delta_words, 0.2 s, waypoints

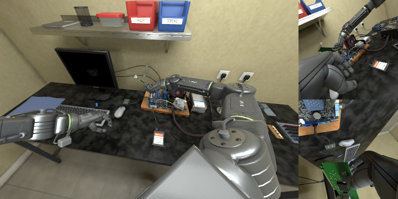R -20 425 576, -75 1 67, -51 63 -58, 0, tips 12 35 103, 20 42 105, 5 43 105, -8 36 47, -18 35 43. L -183 396 235, 34 94 4, -56 23 -79, 17, tips 13 -25 104, 20 -54 105, 6 -55 105, -8 -34 56, -18 -33 50. Camera 644, 0 70 72, 100 0 0

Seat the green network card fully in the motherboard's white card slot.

R right 5 up 5 away 23 tipnear 9 cw 7 tipleft 3t507535477i493478487m498483489r500500500l500500500 L right 0 close 1t500500500i500500500m500499500r500500500l500500499
